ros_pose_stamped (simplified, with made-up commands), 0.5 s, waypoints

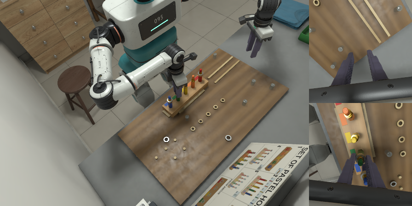R 357 -91 126, 0 0 -100, 94 -33 0, 26. L 453 300 174, 0 0 -100, -90 45 0, 36. Base. Camera 809 -448 970, -48 24 -84, 62 77 -14
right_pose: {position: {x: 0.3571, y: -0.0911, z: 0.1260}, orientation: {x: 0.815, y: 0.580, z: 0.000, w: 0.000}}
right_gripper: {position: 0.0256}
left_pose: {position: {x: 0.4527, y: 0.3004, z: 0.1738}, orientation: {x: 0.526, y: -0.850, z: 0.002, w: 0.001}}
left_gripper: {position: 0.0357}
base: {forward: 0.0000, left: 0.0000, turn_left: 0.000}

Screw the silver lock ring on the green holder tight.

right_pose: {position: {x: 0.3572, y: -0.0911, z: 0.1260}, orientation: {x: 0.999, y: 0.034, z: 0.000, w: 0.000}}
right_gripper: {position: 0.0176}
